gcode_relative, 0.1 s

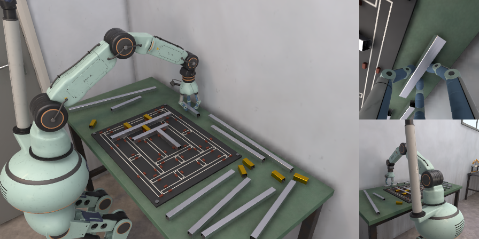R 596 -56 14, 1 0 -100, 100 -8 1, 28, tips 0 -18 148, 20 13 148, -20 13 147. Base. Camera -239 -1112 844, 49 67 -56, 79 -61 -3

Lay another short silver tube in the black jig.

G91 G1 X-1.1 Y0.0 Z10.9 A0.0 B0.0 C0.0 S13.1
